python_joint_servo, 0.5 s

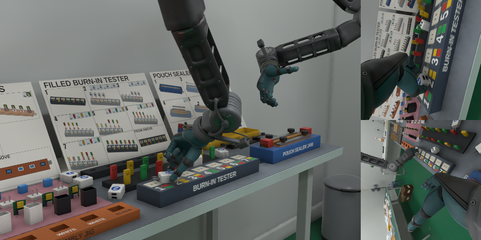R joints -53 16 -16 126 63 -88 18, -13 -20 257, -84 54 2, 38 62 -68, 96, tips 15 -12 123, 21 106 124, 4 106 125, -13 107 122. L joints -15 71 -82 105 105 59 -90, 119 379 59, 38 43 -82, -75 66 0, 13, tips 15 -28 123, 15 -69 125, 6 -43 69, -10 -40 61. Torso joints 595. Base. Camera -470 1259 391, 53 -83 -18, -84 -54 0
right.servo_j([-0.918, 0.275, -0.279, 2.195, 1.092, -1.532, 0.317])
right.gripper.move(0.096)
right.move_thumb(0.015, -0.012, 0.123)
right.move_index(0.021, 0.106, 0.124)
right.move_middle(0.004, 0.106, 0.125)
right.move_ring(-0.013, 0.107, 0.122)
left.servo_j([-0.261, 1.232, -1.435, 1.825, 1.836, 1.037, -1.565])
left.gripper.move(0.013)
left.move_thumb(0.015, -0.028, 0.123)
left.move_index(0.015, -0.069, 0.125)
left.move_middle(0.006, -0.043, 0.069)
left.move_ring(-0.010, -0.040, 0.061)
torso.move(0.595)
base.move(0.000, 0.000, 0.000)

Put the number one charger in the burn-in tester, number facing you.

left.servo_j([-0.277, 1.283, -1.430, 1.891, 1.834, 1.066, -1.509])
left.gripper.move(0.000)
left.move_thumb(0.020, -0.069, 0.103)
left.move_index(0.023, -0.026, 0.102)
left.move_middle(0.007, -0.043, 0.064)
left.move_ring(-0.010, -0.041, 0.057)
